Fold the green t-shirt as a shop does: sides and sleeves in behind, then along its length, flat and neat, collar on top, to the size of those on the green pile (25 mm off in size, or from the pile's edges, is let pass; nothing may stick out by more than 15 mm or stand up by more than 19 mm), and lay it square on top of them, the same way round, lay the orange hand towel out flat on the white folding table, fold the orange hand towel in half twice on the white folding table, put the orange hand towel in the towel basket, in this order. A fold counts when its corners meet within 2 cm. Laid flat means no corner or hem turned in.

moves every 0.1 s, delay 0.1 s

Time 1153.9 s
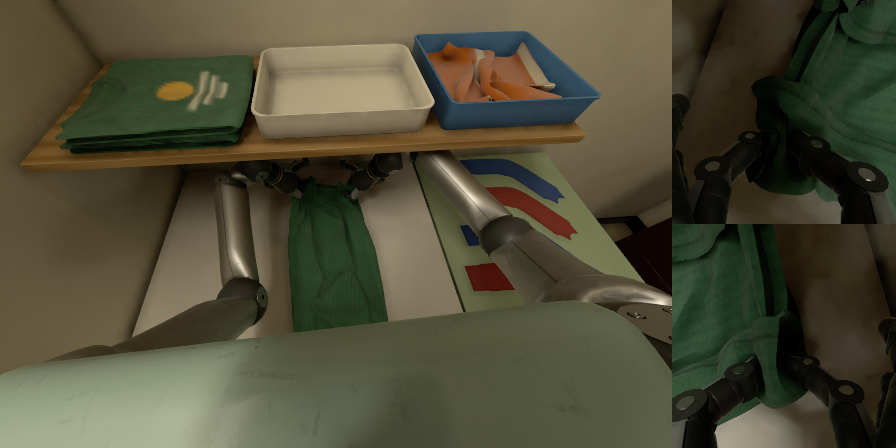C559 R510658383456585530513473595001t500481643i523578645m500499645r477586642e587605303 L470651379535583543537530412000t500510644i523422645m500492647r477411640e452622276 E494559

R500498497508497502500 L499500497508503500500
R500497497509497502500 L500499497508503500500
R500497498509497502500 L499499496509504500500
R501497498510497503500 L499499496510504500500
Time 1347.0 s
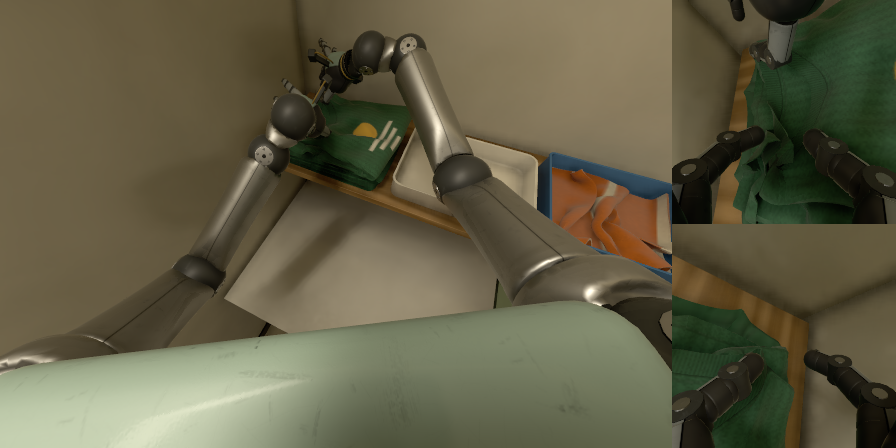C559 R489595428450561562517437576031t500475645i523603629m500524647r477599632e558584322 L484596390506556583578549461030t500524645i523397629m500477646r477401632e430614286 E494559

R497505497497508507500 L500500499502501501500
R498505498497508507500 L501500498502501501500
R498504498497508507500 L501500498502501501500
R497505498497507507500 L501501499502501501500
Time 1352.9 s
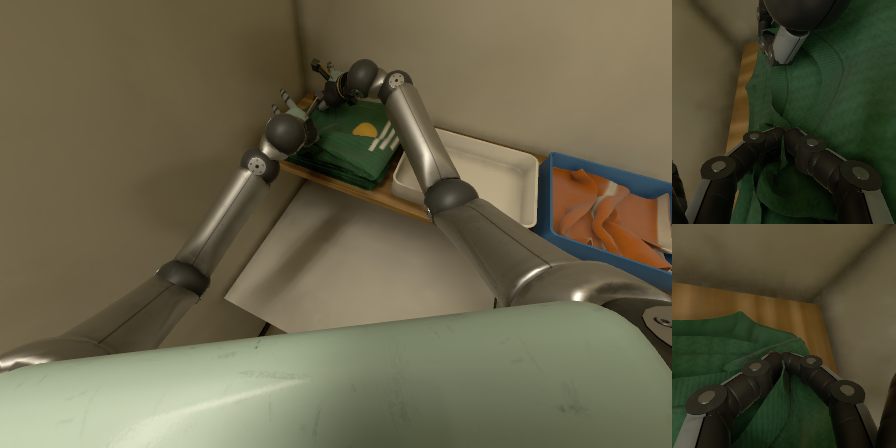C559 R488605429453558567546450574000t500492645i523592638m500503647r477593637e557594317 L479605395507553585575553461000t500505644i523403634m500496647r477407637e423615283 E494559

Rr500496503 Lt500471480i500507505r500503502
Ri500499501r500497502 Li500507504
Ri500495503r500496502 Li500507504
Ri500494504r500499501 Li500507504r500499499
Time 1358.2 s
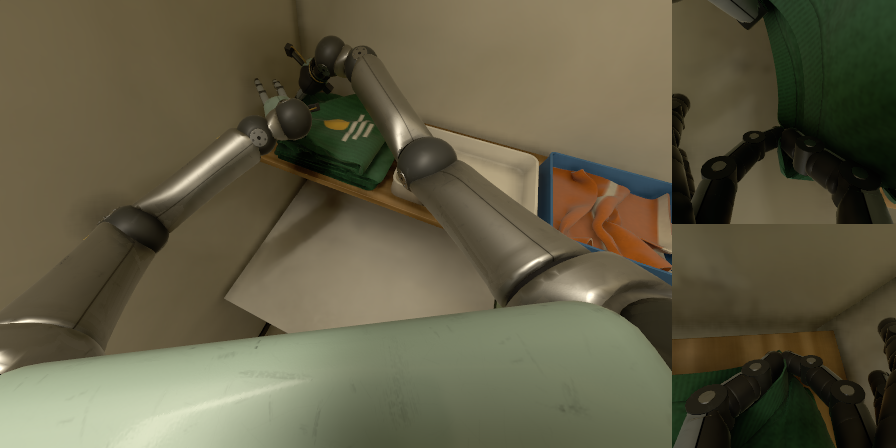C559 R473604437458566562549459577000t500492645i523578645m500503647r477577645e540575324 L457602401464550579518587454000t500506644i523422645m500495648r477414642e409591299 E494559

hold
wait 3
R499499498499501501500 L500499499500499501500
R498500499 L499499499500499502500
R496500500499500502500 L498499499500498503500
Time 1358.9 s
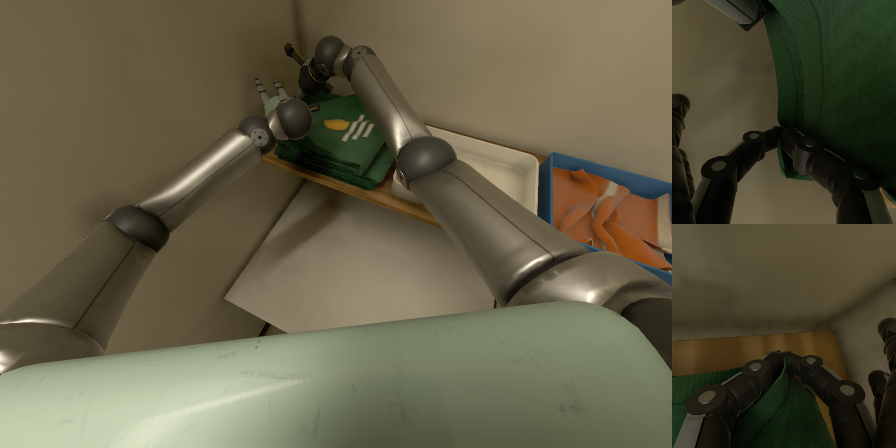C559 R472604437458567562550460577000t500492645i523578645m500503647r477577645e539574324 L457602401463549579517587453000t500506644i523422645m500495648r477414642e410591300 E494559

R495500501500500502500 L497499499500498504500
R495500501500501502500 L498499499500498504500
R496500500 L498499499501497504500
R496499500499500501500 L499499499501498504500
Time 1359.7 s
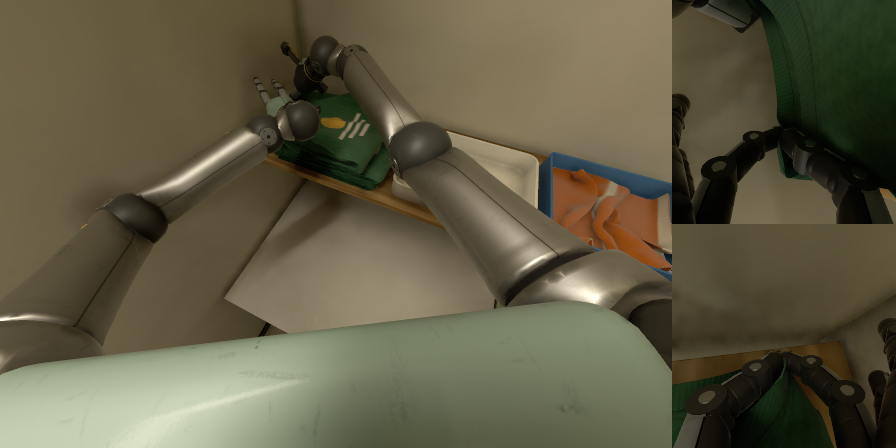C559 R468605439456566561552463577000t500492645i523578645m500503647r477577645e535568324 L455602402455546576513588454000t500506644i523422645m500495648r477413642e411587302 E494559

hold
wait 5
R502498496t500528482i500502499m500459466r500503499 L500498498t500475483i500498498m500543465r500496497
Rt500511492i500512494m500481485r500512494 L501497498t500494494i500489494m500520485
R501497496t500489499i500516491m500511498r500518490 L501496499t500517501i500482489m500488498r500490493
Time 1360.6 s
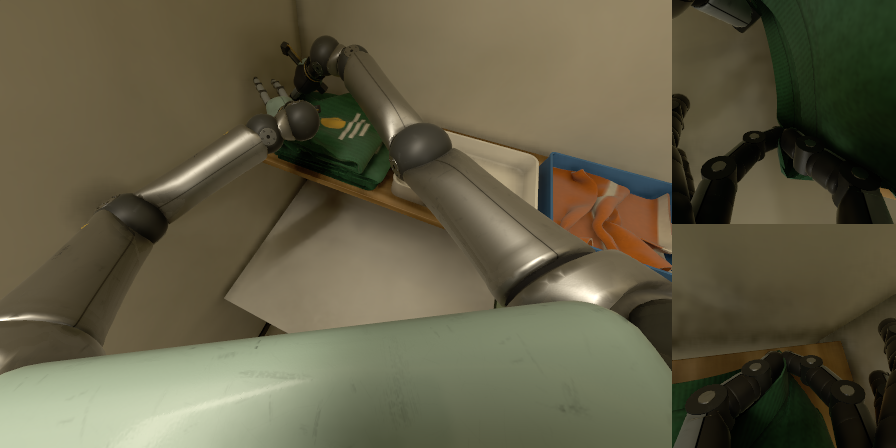C559 R469605439457566561552463577000t500492645i523579645m500503647r477579645e535569324 L455602402455546576513588454000t500506644i523421645m500495648r477413641e411587302 E494559

Rt500480500i500521486m500522499r500521486 L501496499t500525501i500482489m500475499r500483487
Rt500477501m500525500r500513491 L501496498t500528502i500487491m500472500
R501498497i500508494m500519501r500509492 L501496498i500490492m500479501r500491493
R501497497t500493501i500504496m500507501 L501496498t500508500i500494495m500492500r500496497
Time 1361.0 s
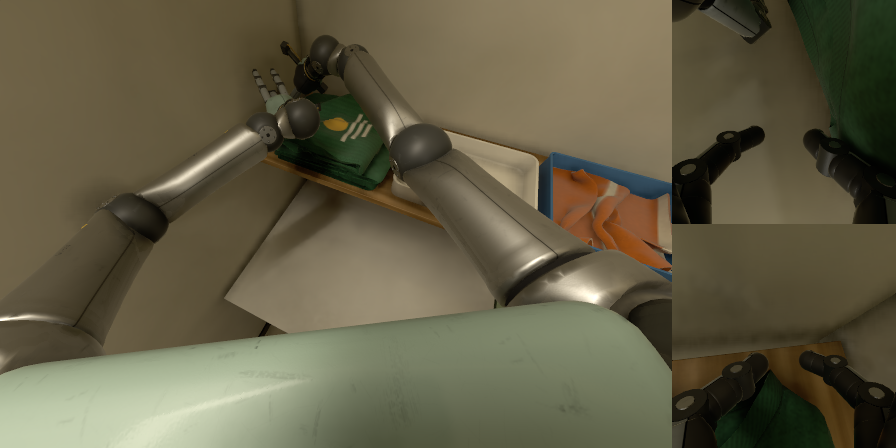C559 R469604439457566561552463577030t500475644i523600632m500523646r477599632e535569324 L456600401455546576512588454037t500528645i523402633m500473647r477400631e411587302 E494559

R501497496 L501496498m500499500
Rt500501500 L501496499t500499500m500502500
R502498496m500499500r500501500 L501497499r500499499
Rt500501500m500499500 L501497498t500499500m500501500
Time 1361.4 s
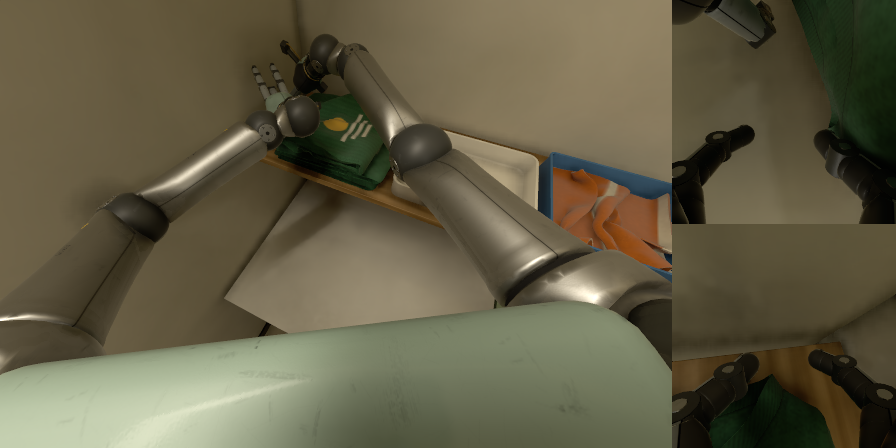C559 R468604439456566561552463577038t500471645i523602629m500527647r477602629e535569324 L456599401455546576513588454046t500533645i523397629m500469647r477399630e411586302 E494559

R501498497 L501496498
R501497497 L501496498
L501496498
hold
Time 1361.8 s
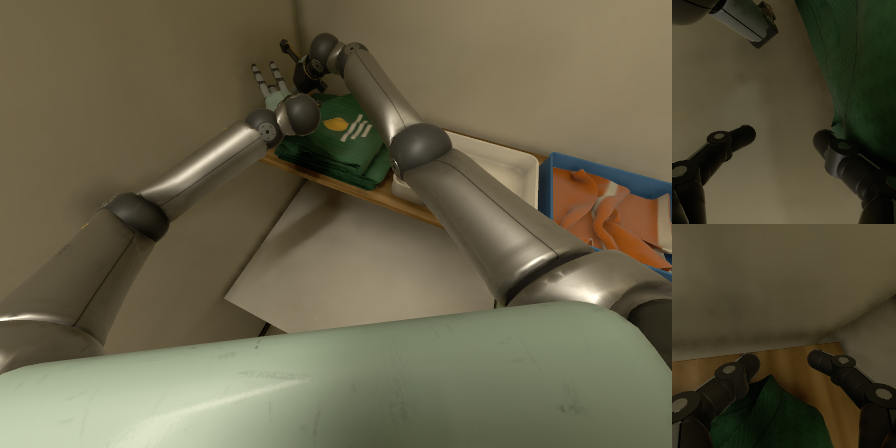C559 R468603439456566561552463577037t500472645i523602629m500526647r477603629e535569324 L456598401455546576513588454045t500532645i523397629m500470647r477399630e411586302 E494559

hold
L501499499
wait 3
R502493495 L502493496499502498500
R504487494 L504488492498504496500
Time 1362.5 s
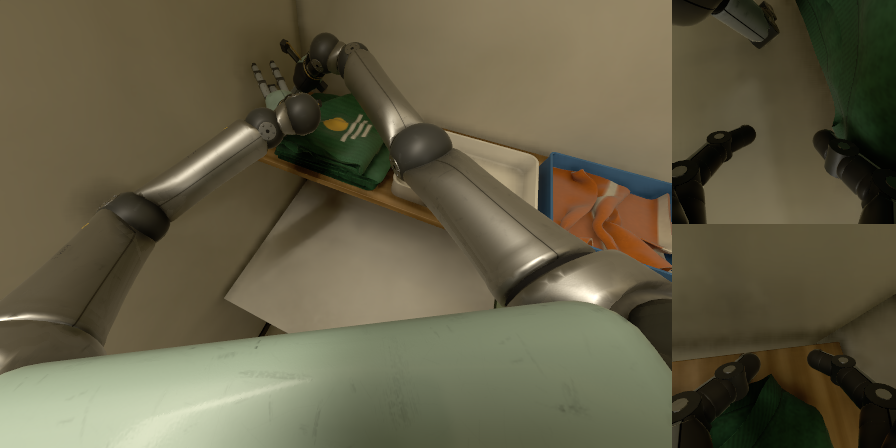C559 R469603439456566561552463577036t500472645i523602629m500526647r477602629e535569324 L456598401455546576513588454045t500532645i523397629m500470647r477399630e412587302 E494559

R505485494500500499500 L505486490498504496500
R505485494 L505486491498504496500
R505486494499500499500 L506487492498504495500
R506488494 L506488492498504495500
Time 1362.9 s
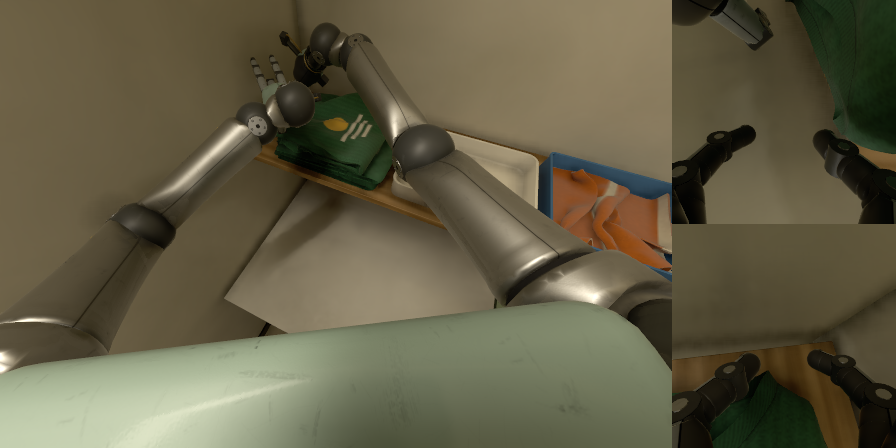C559 R470598438457566561552462577036t500472645i523602629m500526647r477602629e537569325 L458593398462551577515586451045t500532645i523397629m500470647r477399630e413592300 E494559

R507490494500499499500 L507491493498503494500
R508491494501499499500 L509494494499502494500
R509492494501498498500 L510496494500500493500
R510493494501498498500 L510495494500499492500
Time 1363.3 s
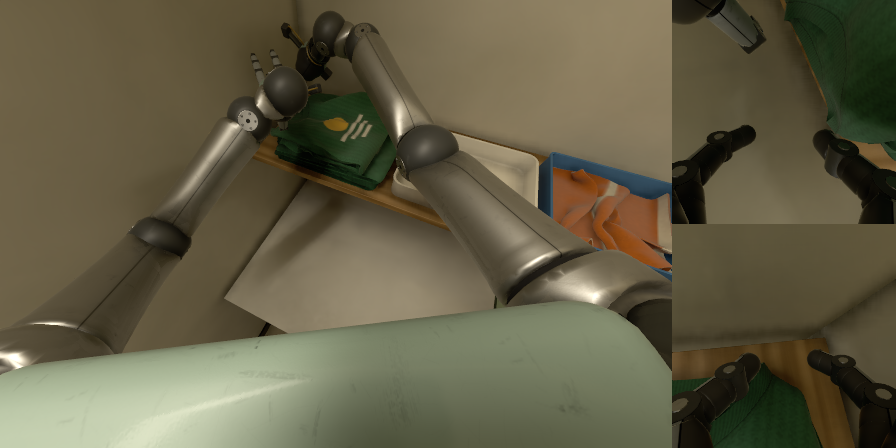C559 R472593436458567561551462577036t500472645i523602629m500526647r477602629e539570325 L461589396471556577520583447045t500532645i523397629m500470647r477399630e418598298 E494559

R510493493502498498500e509501501 L510496494500499491500
R511493492502498498500e510500502 L511496494501499491500
R512493492502498498500e509502501 L512497493501498491500
R514494492502498497500 L512497493501498491500
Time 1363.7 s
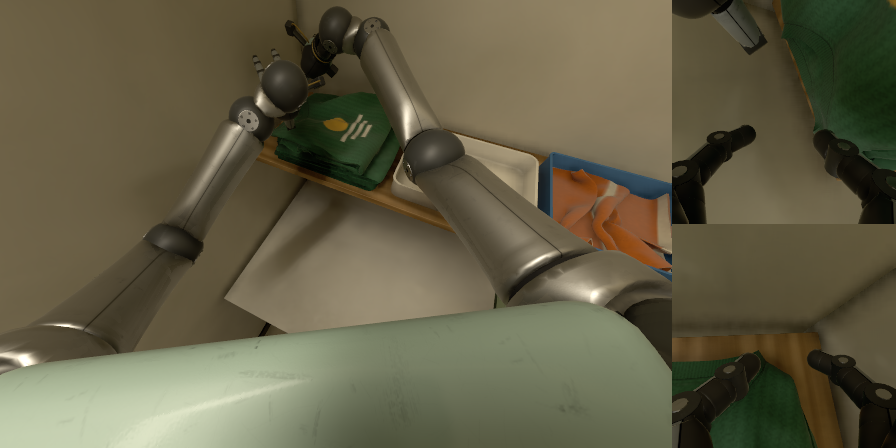C559 R477591434458567562547458578036t500472645i523602629m500526647r477602629e544573325 L466588393478560577533579448045t500532645i523397629m500470647r477399630e423602296 E494559

R514494492502498497500 L512497493501498491500
R515494492502498498500 L512497493501499491500
R515495491502498498500 L512497493501499491500
R515495491502498498500 L512497493501499491500
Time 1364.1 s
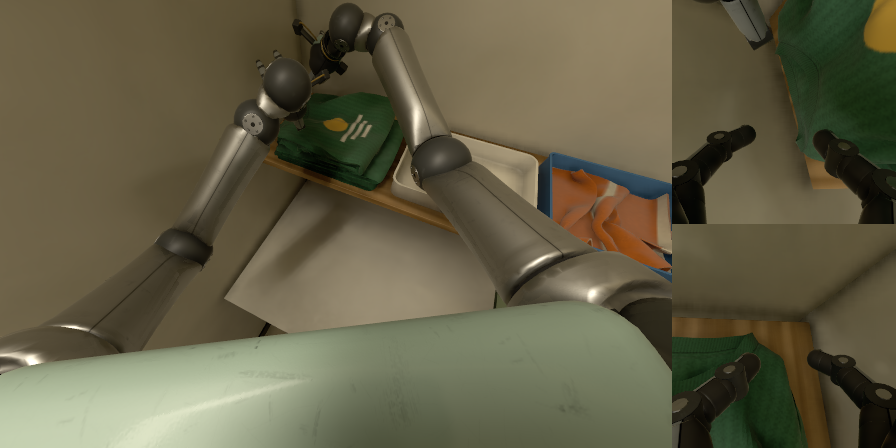C559 R482589431459566562543454577036t500472645i523602629m500526647r477602629e547576325 L470587391484561577543575450045t500532645i523397629m500470647r477399630e426604296 E494559

R516495491502498498500 L512498493501499491500
R516496491502498498500 L512498493501499492500
R516496491502498498500 L512498494501498492500
R516496492501499498500 L512498494500498492500
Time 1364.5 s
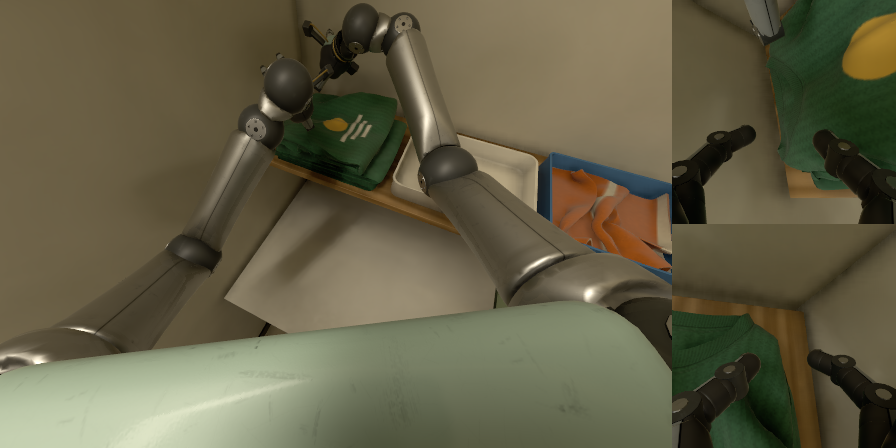C559 R489587428459566563540450577036t500472645i523602629m500526647r477602629e551580324 L476587389491562578554569452045t500532645i523397629m500470647r477399630e430606294 E494559

R515498491501499498500 L511499494500499493500
R516498491502498498500 L510499494501499493500
R516498491502498498500 L510499494501499493500
R515498492501499498500 L511499494501499493500
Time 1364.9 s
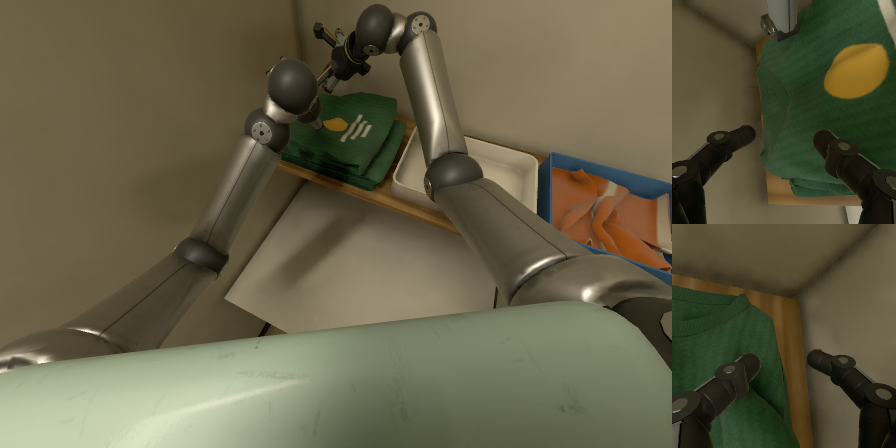C559 R496587425460565564536447576036t500472645i523602629m500526647r477602629e555583323 L480586387496562578562563453045t500532645i523397629m500470647r477399630e433608293 E494559

R515498492501499498500 L510499494501499493500
R514499492501499498500 L509499495500500494500
R509499494
R502499497500499500500 L502499498500500499500
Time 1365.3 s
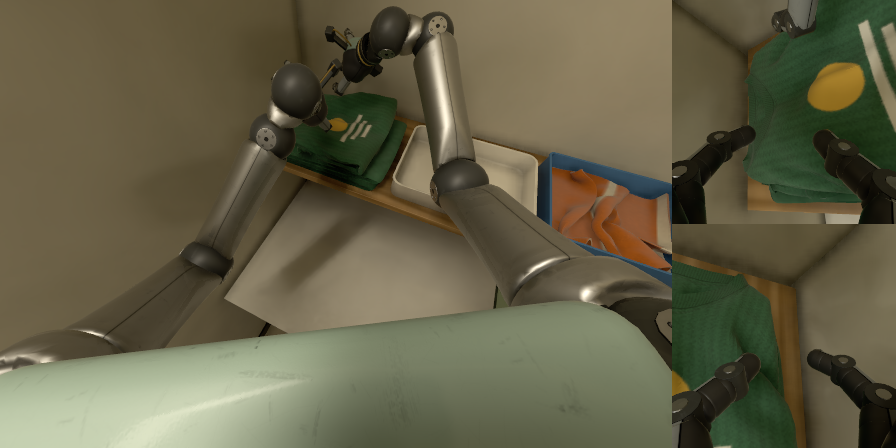C559 R503586422461565565534444576036t500472645i523602629m500526647r477602629e558586322 L485586385501562579569557454045t500532645i523397629m500470647r477399630e435610292 E494559

hold
hold
hold
hold
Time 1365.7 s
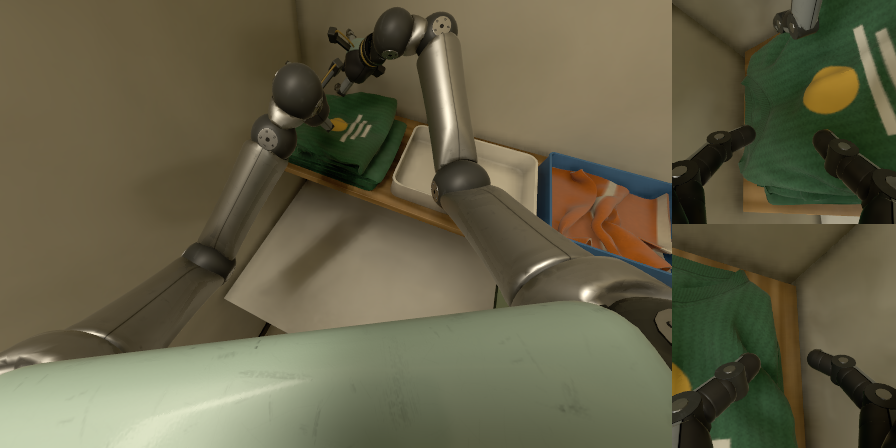C559 R504586422460565565533444576036t500472645i523602629m500526647r477602629e558586322 L486586385502562579569556454045t500532645i523397629m500470647r477399630e436610292 E494559

R499498498 L499499498
R498498498 L499499498
R498499498
hold
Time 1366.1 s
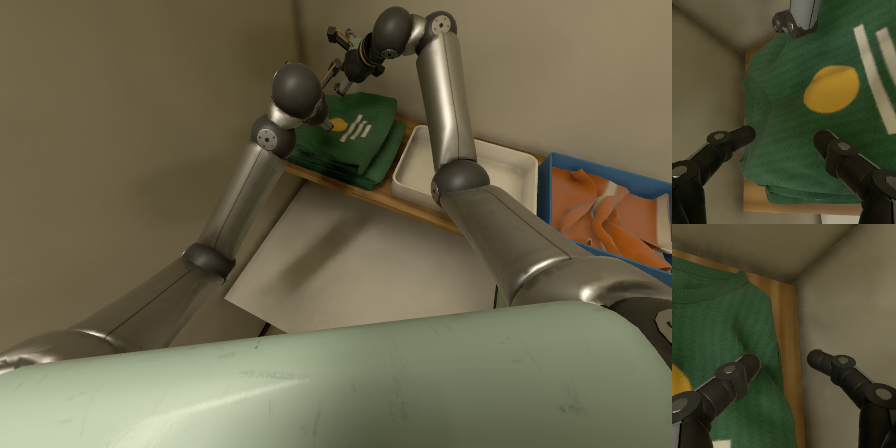C559 R503586422460565565533444576036t500472645i523602629m500526647r477602629e558586322 L485586385502562579569556454045t500532645i523397629m500470647r477399630e436610292 E494559

hold
hold
R505499494498499501500
R509498489495498501500
R511497487494498502500e506487506
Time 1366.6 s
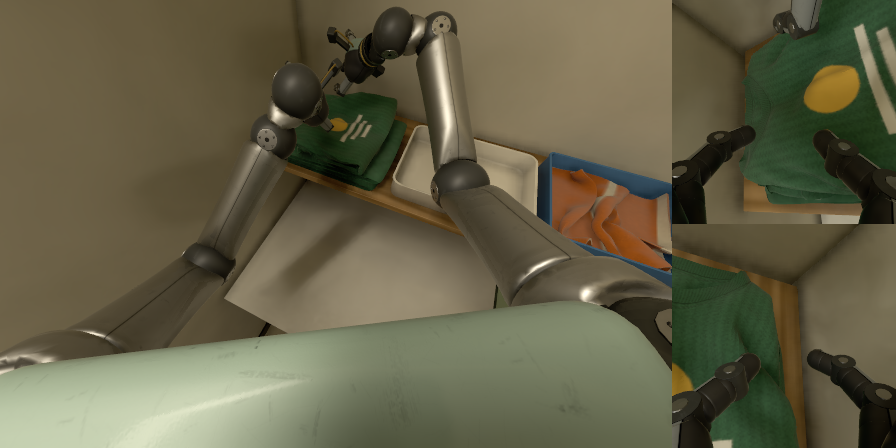C559 R505587421459566563533446578036t500472645i523602629m500526647r477602629e558585322 L485586385502562579569556454045t500532645i523397629m500470647r477399630e436610292 E494559

R511496486494498502500e530477508
R513498485493497502500e547468508
R516500484491497502500e547465505
R516500482491497502500e539468502
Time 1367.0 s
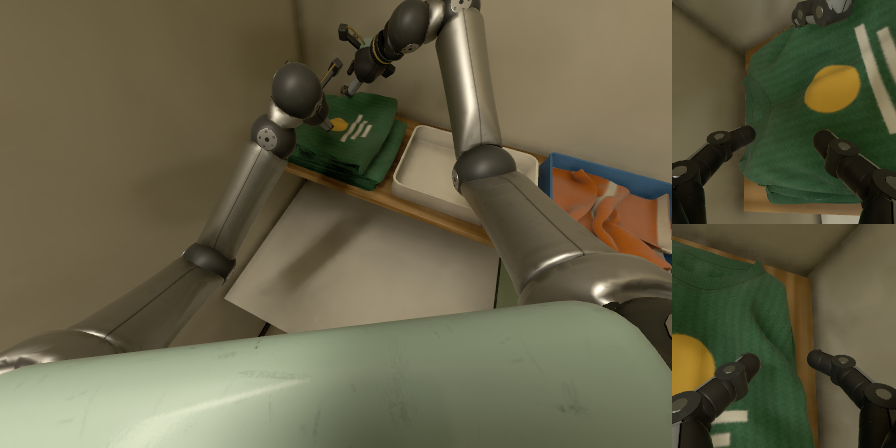C559 R509586416456570556531453583036t500472645i523602629m500526647r477602629e570578324 L486586385502562579569556454045t500532645i523397629m500470647r477399630e436610291 E494559

R515499481491497502500e534471499
R515500481490497502500e529473497
R514500481490498502500e525475496
R513501480491498502500e521479496
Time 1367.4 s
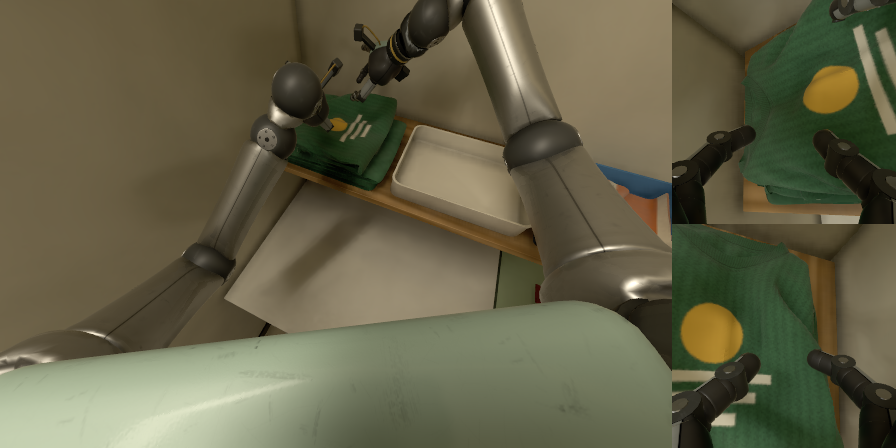C559 R516587407451576543529468590036t500472645i523602629m500526647r477602629e588563323 L485586385502562579569556454045t500532645i523397629m500470647r477399630e435610292 E494559

R513503480491498501500e517484495
R513504481491498501500e514484496
R512505481492499501500e513488496
R510505482493499501500e512489496
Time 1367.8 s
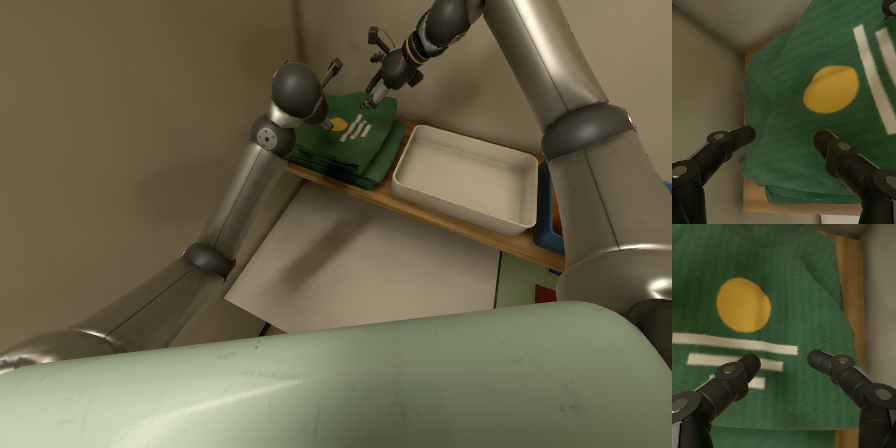C559 R521588400449580533528479594036t500472645i523602629m500526647r477602629e594558321 L485586385502562579569556454045t500532645i523397629m500470647r477399630e435610292 E494559

R508506483493499500500e507491498
R508505484493499500500e506491498
R507505485494499501500e507494497
R504502490496499501500
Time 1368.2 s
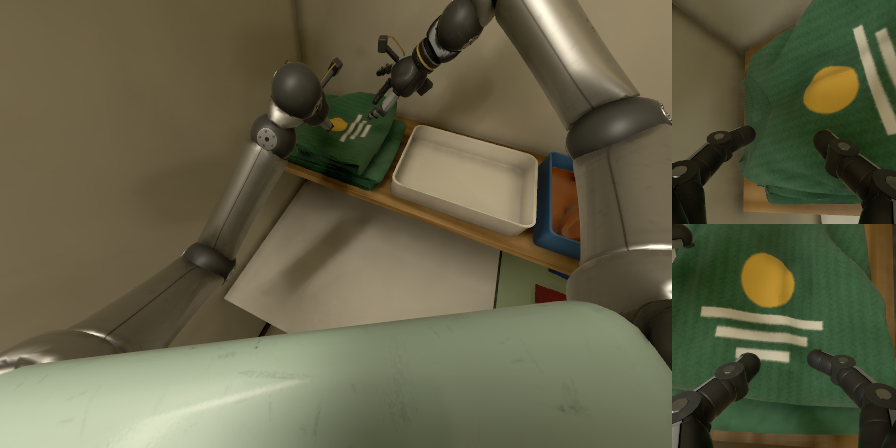C559 R526591393448582523527490596036t500472645i523602629m500526647r477602629e600554319 L485586385502562579569556454045t500532645i523397629m500470647r477399630e435610292 E494559

hold
hold
hold
hold
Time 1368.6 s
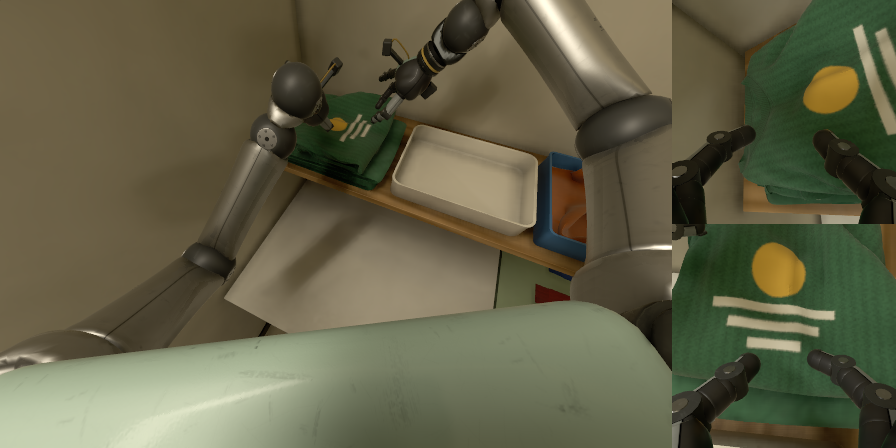C559 R527592391447583520526493596036t500472645i523602629m500526647r477602629e601554318 L485586385502562579569556454045t500532645i523397629m500470647r477399630e435610292 E494559

hold
Rt500498501i500499501m500502501r500499501
Rt500486504i500492506m500514503r500492506
Rt500473504i500482512m500528503r500485511
Rt500461501i500476515m500541500r500476514
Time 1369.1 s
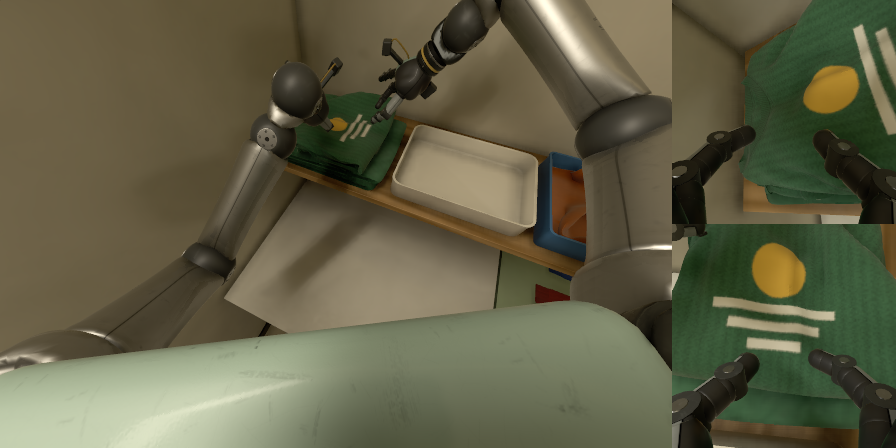C559 R527592391447583520526493596042t500469646i523601630m500529648r477601631e601554318 L485586385502562579569556454045t500532645i523397629m500470647r477399630e435610292 E494559

Rt500465498i500479513m500532498r500478512
Rt500475496i500486507m500522496
Rt500485496m500511497r500493503
Ri500497501
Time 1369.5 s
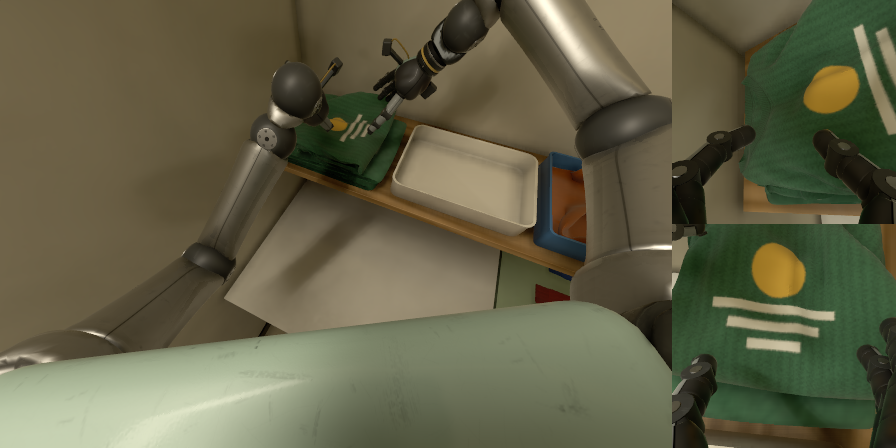C559 R527592391447583520526493596119t500432648i523577646m500568648r477576646e601554318 L485586385502562579569556454045t500532645i523397629m500470647r477399630e436610292 E494559

hold
R499503498
R499508498e502498499
R499513498501500499500e505497496
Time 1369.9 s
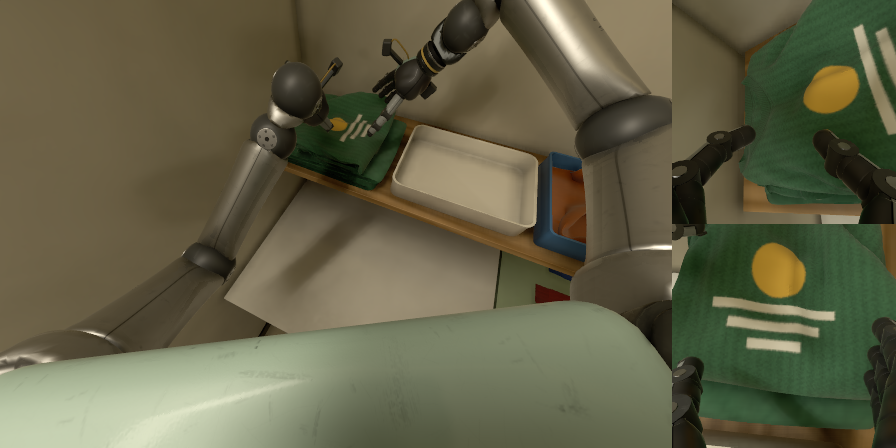C559 R527593391447583520526493596126t500425645i523574647m500574647r477574646e602554318 L485586385502562579569556454045t500532645i523397629m500470647r477399630e436610292 E494559

R500515498e505498497
R500518497e504500498
R500518498e504499497
R500517498501500500500e504501497
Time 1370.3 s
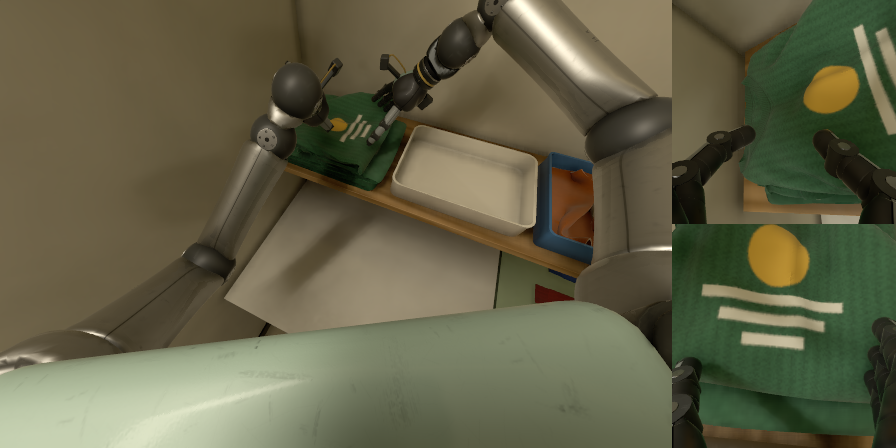C559 R527601391448583520526493596126t500424645i523574647m500574647r477574646e605553316 L485586385502562579569556454045t500532645i523397629m500470647r477399630e435610292 E494559

R500514498e502504498
R499511497
hold
hold
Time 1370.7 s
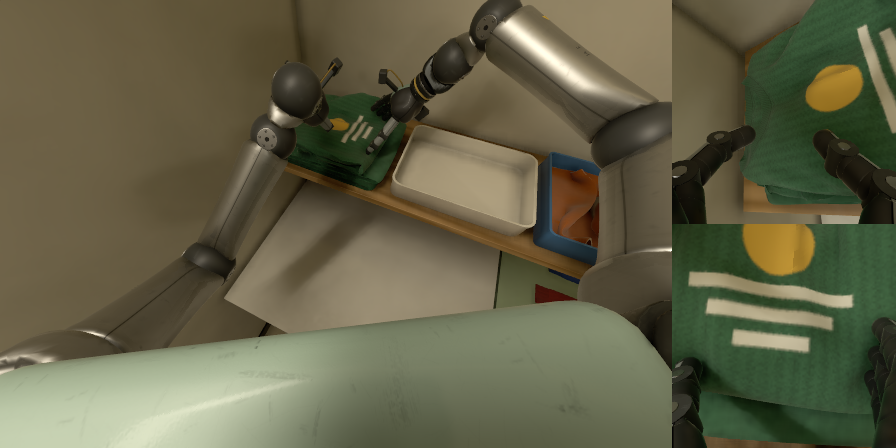C559 R527607390448583521526492596126t500424645i523574647m500574647r477574646e606555315 L485586385502562579569556454045t500532645i523397629m500470647r477399630e435610292 E494559

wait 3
R499500499r500499501
Rt500501500
R498500499
hold
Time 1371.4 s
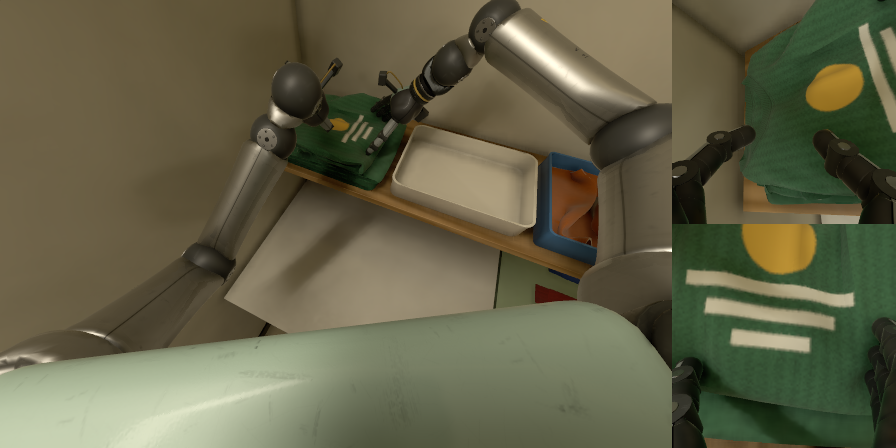C559 R527607391448583521526492596126t500425645i523574647m500574647r477574647e606555315 L485586385502562579569556454045t500532645i523397629m500470647r477399630e435610292 E494559

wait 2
R498500498
R498501498
R498501499
R498501499t500499500
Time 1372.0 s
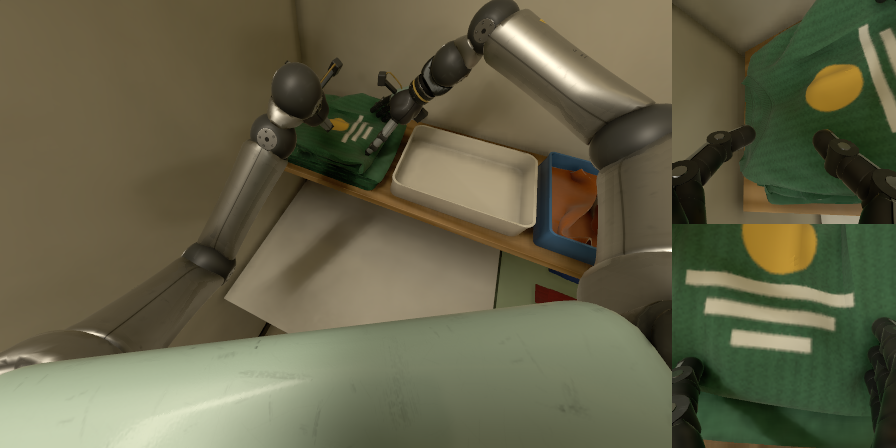C559 R527607391448583521526492596126t500425645i523574647m500574647r477574647e606555315 L485586385502562579569556454045t500532645i523397629m500470647r477399630e435610292 E494559

R497501499
R497501499r500498500
R498501499
R498501499
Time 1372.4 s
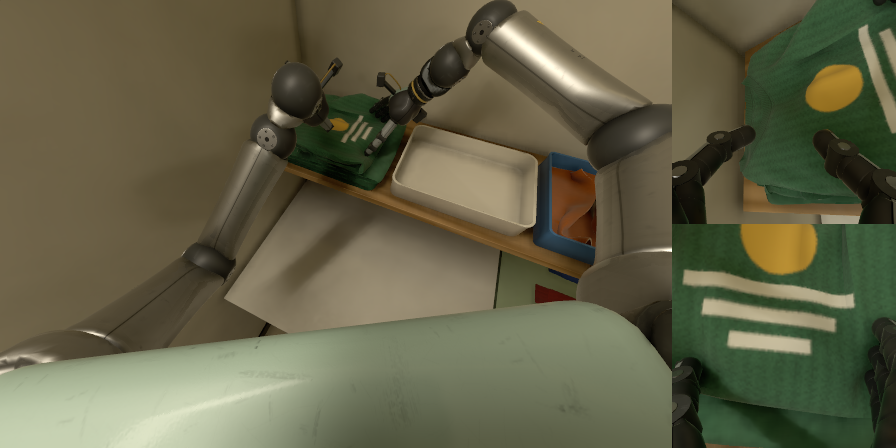C559 R527608391448583521526492596126t500424645i523574647m500574647r477574647e605555315 L485586385502562579569556454045t500532645i523397629m500470647r477399630e435610292 E494559

R497501499t500501500
R497501498
R498501498
Rr500498501
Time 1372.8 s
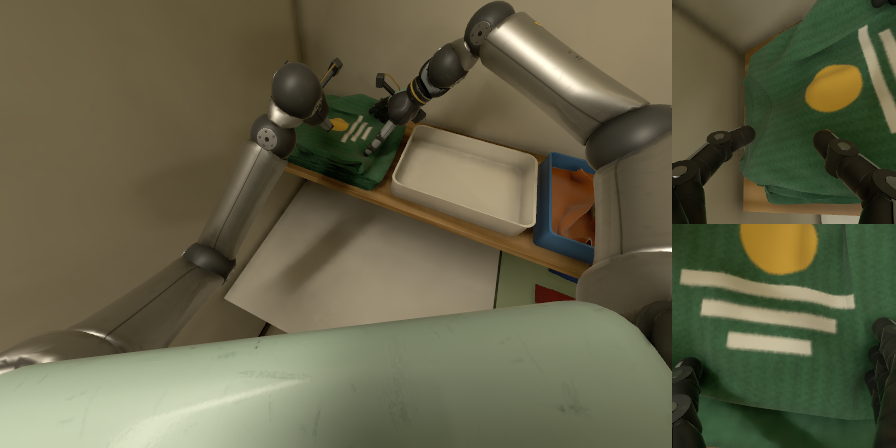C559 R526608391448583521526492596126t500424645i523574647m500574647r477575646e605555316 L485586385502562579569556454045t500532645i523397629m500470647r477399630e435610292 E494559

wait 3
R498501499r500497502
hold
Rt500500501
hold
R498501499r500496501
Rt500501500
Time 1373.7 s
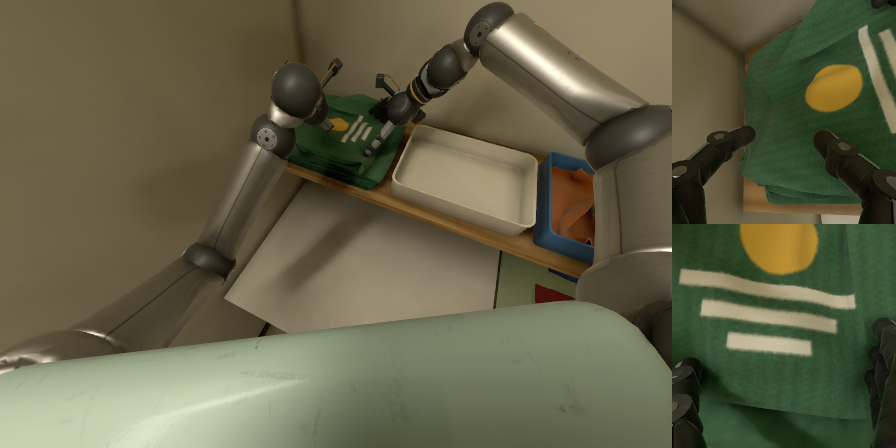C559 R526608391448583521526492596126t500424645i523574647m500574646r477574647e605555316 L485586385502562579569556454045t500532645i523397629m500470647r477399630e435610292 E494559

hold
hold
R501501497r500497501
R503501496
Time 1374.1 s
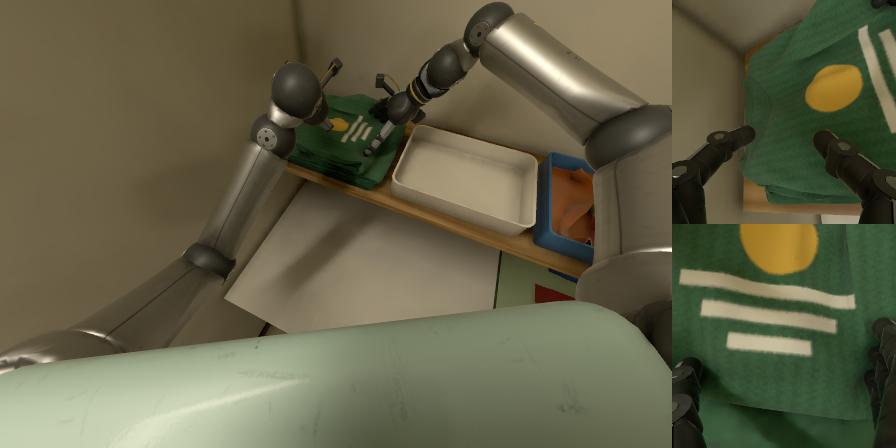C559 R526608391448583521526492596126t500424645i523574647m500574646r477574647e605555316 L485586385502562579569556454045t500532645i523397629m500470647r477399630e435610292 E494559

R505501496
R506501495
R507501495
R506500496r500498501
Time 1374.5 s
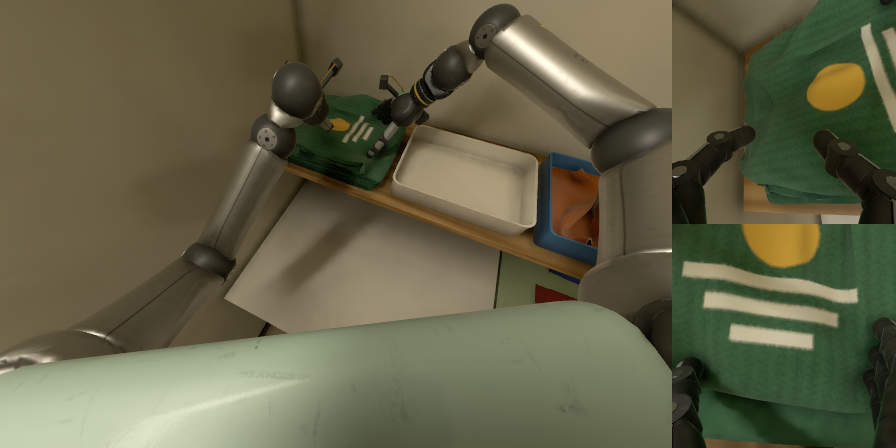C559 R529609390448583521526491596126t500425645i523574647m500574646r477573647e608556314 L485586385502562579569556454045t500532645i523397629m500470647r477399630e436610292 E494559

R504500497
hold
hold
R499500498r500500501
Rr500501500
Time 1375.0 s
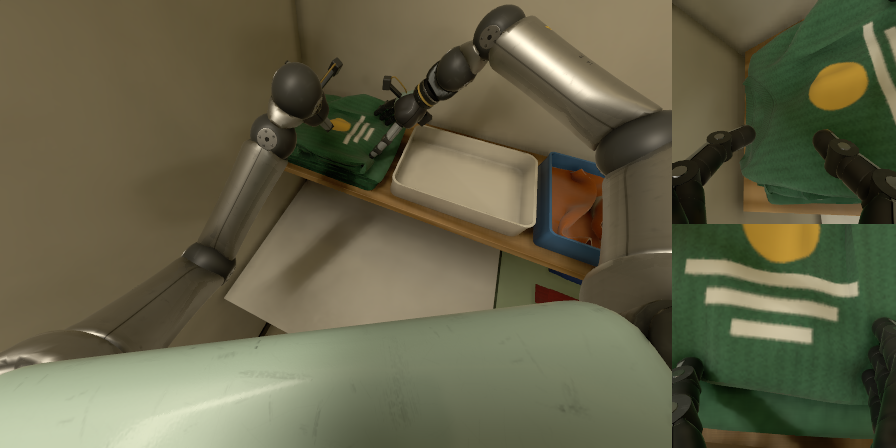C559 R530609389448583521526492596126t500425645i523574647m500574646r477572647e608556313 L485586385502562579569556454045t500532645i523397629m500470647r477399630e436610292 E494559

R500497498
R500491498
R499485499t500499499
R499481499502499499500
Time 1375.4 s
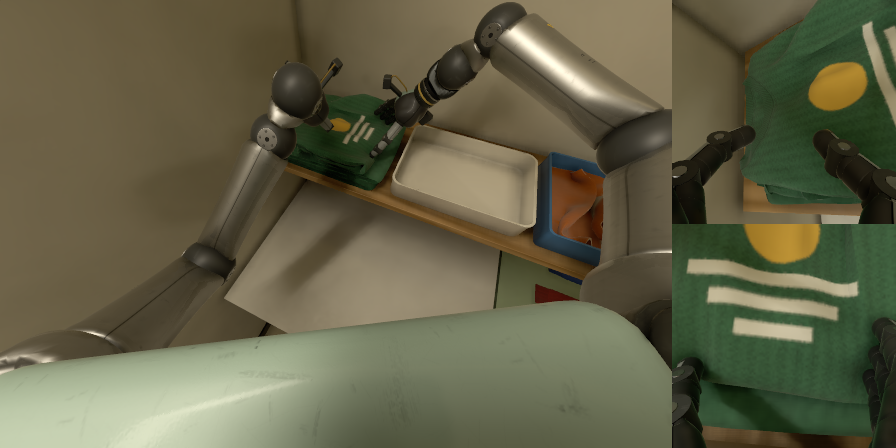C559 R530607389448583521526492596126t500425645i523574647m500574646r477573647e608555313 L485586385502562579569556454045t500532645i523397629m500470647r477399630e435610292 E494559

R499478499503498498500t500499500r500501499
R499478498504498496500e498482503
R498480499504498496500e497479502
R499481499504498496500
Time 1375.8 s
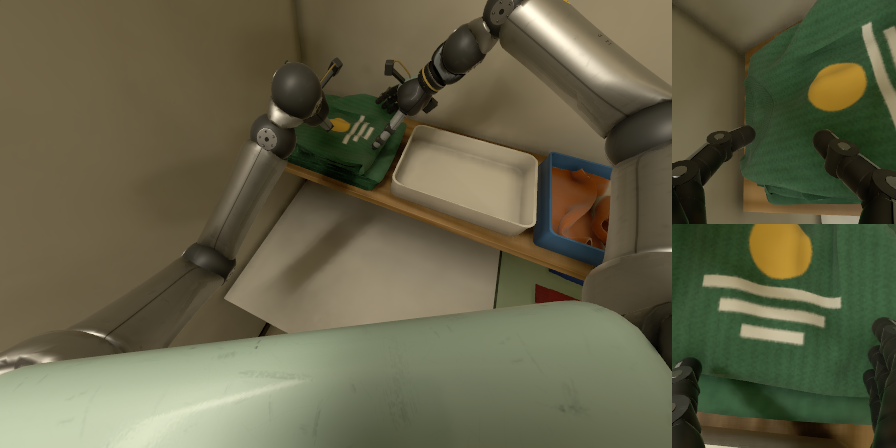C559 R530598389451584524523486596126t500424645i523574647m500574646r477574647e608548314 L485586385502562579569556454045t500532645i523397629m500470647r477399630e435610292 E494559

R499486499503498497500t500501500
R499493499
hold
hold
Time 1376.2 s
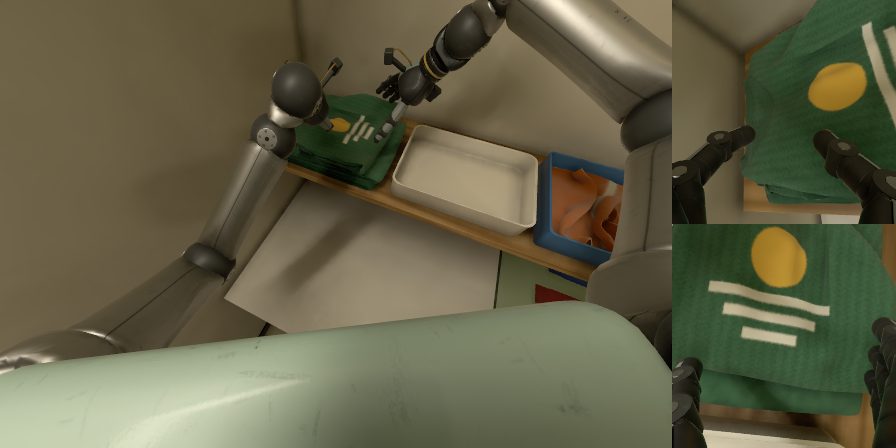C559 R530594390453584525521483596126t500425645i523574647m500574646r477574646e608545314 L485586385502562579569556454045t500532645i523397629m500470647r477399630e436610292 E494559

hold
Ri500501500r500501500
Ri500508496r500508497
Ri500514493r500514493
Ri500518490r500518490
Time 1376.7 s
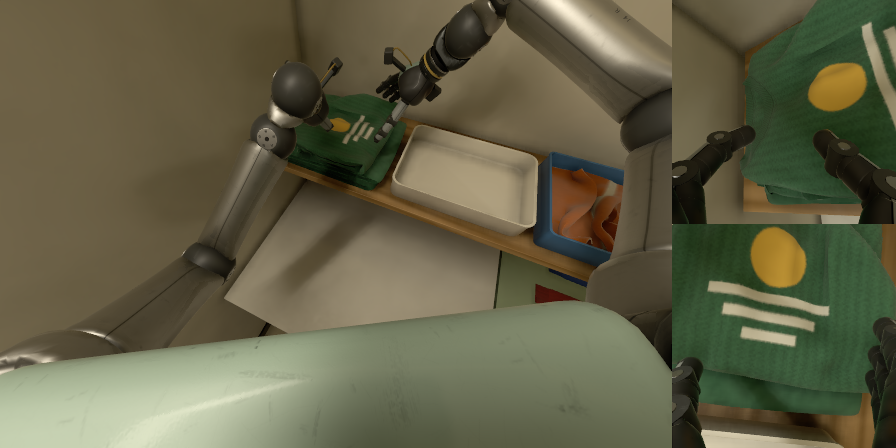C559 R530594390453584525521483596126t500425645i523576646m500574646r477576646e608545314 L485586385502562579569556454045t500532645i523397629m500470647r477399630e435610292 E494559

Ri500515491r500521486
Ri500515489
Ri500511491r500510492
hold
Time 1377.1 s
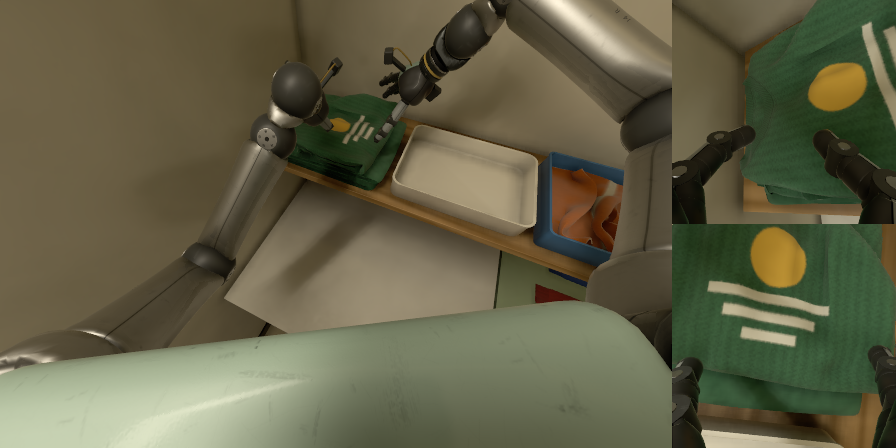C559 R530594390453584525521483596126t500425645i523597634m500574646r477600632e608545314 L485586385502562579569556454045t500532645i523397629m500470647r477399630e435610292 E494559

Ri500504497
R499498499501498499500t500503500m500497500 L500499497t500497500m500502500
R500496500501496497500t500507500m500493500e494492504 L504499496t500496500i500501501m500507499r500499499
R500495501502494496500t500510500m500490500e494489504 L507499495500500499500t500499500i500501500m500501500
